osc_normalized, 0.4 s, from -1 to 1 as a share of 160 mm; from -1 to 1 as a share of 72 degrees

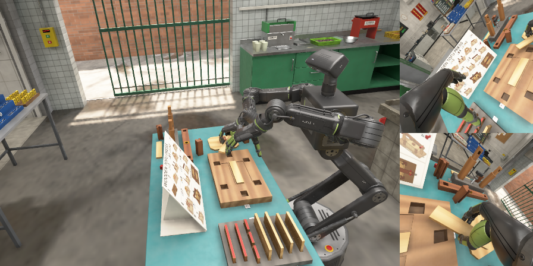R 517 -46 94, 9 -4 -99, 89 -44 10, 31, tips 15 22 124, 24 68 126, 6 68 125, -10 42 57, -22 41 51. L 481 381 313, 0 0 -100, -94 34 0, 96, tips 15 12 123, 21 -106 124, 4 -106 125, -13 -107 122, -28 -104 102. Base. Camera 612 1253 903, 4 -87 -49, -100 -1 -6

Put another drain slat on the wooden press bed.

[-0.244, 0.615, 0.007, -0.009, -0.023, 0.231, 0.67, 0.000, 0.000, 0.000, 0.000, 0.000, 0.000, 0.000, 0.000, 0.000, 0.000, 0.000, 0.000, 0.000, 0.000, 0.000, 0.000, 0.000, 0.000, 0.000, 0.000, 0.000, -1.00, 0.000, 0.000, 0.000, 0.000, 0.000, 0.000, 0.000, 0.000, 0.000, 0.000, 0.000, 0.000, 0.000, 0.000, 0.000, 0.000, 0.000, 0.000]
